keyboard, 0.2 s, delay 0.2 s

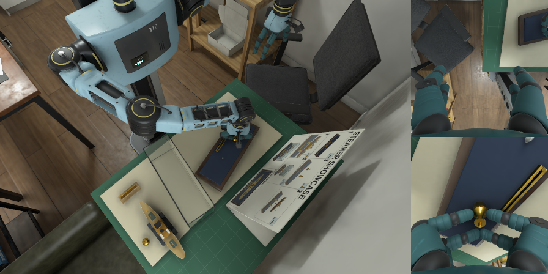R 120 829 414, 1 99 10, -100 0 4, 17, tips 18 -16 108, 19 17 108, -19 7 108, -19 -6 108. L 241 603 679, 0 100 0, -72 0 -69, 112, tips 19 66 131, 19 -66 131, -19 -66 131, -19 66 131. Base. Camera 1687, 0 90 44, 100 0 0

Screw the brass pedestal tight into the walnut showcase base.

R> d7 s3 e24 x17 thumb 0 1 0 index 0 -2 0 middle 0 -2 0 ring 0 2 0
